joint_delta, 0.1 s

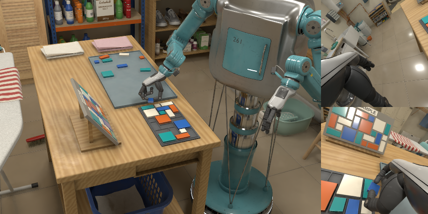R joints -1 36 -22 125 -6 -85 92, 402 -291 893, 24 18 -95, 62 -78 0, 11, tips 18 29 107, 18 64 108, 6 45 63. L joints 5 28 -5 144 20 -104 26, 361 252 1006, -3 0 -100, -100 0 3, 96, tips 15 12 123, 21 -106 124, 4 -106 125. Torso joints 390. Base. Camera 1524 619 1782, -67 -51 -54, -62 78 3

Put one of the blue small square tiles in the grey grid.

R588482449420553577417489t500505497i501493497m500500501 L499500500499500501500500 B500500500
